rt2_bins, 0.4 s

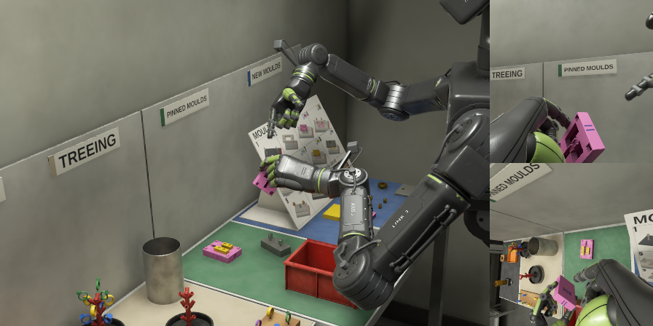R 487 -129 340, -23 94 -26, 68 -3 -73, 69, tips 15 -11 123, 15 103 125, 7 44 74, -10 41 66, -22 40 59. L 494 -32 232, 69 -52 -51, -71 -32 -63, 32, tips 16 -14 124, 16 -77 125, 7 -45 63, -10 -43 56, -22 -41 51. Base. Camera 125 1388 847, 27 -89 -37, -96 -28 -4

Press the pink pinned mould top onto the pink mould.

0 128 128 128 128 128 128 69 128 128 128 128 128 128 128 128 128 128 128 128 128 128 128 120 116 155 75 108 139 210 128 128 128 128 128 128 128 128 128 128 128 128 128 128 128 128 128 128
